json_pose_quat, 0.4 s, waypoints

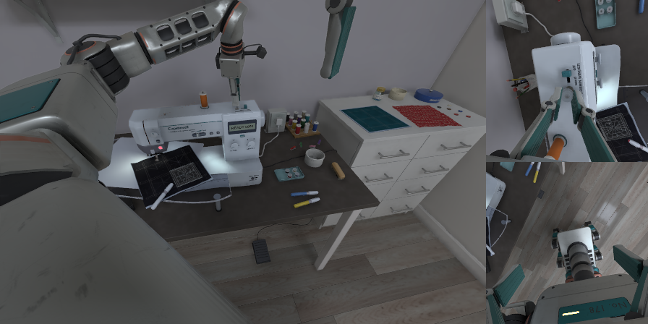R 341 33 589, 0 0 -100, 0 -100 0, 144. L 654 495 350, 25 14 -96, -85 -45 -28, 18. Camera 109 51 661, 60 45 -66, 60 -80 0
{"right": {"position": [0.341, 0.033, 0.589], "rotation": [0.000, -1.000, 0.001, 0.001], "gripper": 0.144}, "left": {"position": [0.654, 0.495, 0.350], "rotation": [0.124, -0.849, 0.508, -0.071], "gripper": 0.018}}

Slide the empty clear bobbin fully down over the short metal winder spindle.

{"left": {"position": [0.655, 0.496, 0.338], "rotation": [0.128, -0.848, 0.508, -0.078], "gripper": 0.000}}
